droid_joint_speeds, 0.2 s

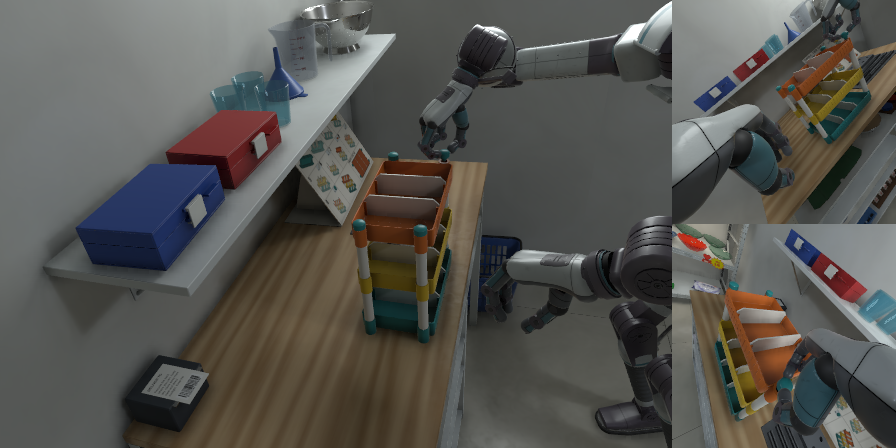R joints 91 51 -52 127 60 -89 45, 644 -137 311, 0 -1 -100, 94 34 0, 9, tips 24 36 133, 27 76 135, 9 55 78. L joints 123 89 -99 121 96 -37 -13, 628 369 272, 22 -12 -97, -74 63 -25, 20, tips 22 -38 153, 34 -78 154, 9 -78 154. Torso joints 452. Base. Camera 870 963 883, 4 -83 -55, -99 3 -12

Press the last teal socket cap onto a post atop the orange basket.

[-0.06, 0.02, -0.02, 0.01, -0.05, 0.05, 0.00, 1.00, 0.000, 0.000, 0.000, 0.000, 0.000, 0.000, 0.000, 0.000, 0.000, 0.00, 0.00, 0.00, 0.00, 0.00, 0.00, 0.01, 0.83, 0.000, 0.000, 0.000, 0.000, 0.000, 0.000, 0.000, 0.000, 0.000, 0.000, 0.000, 0.000, 0.00]
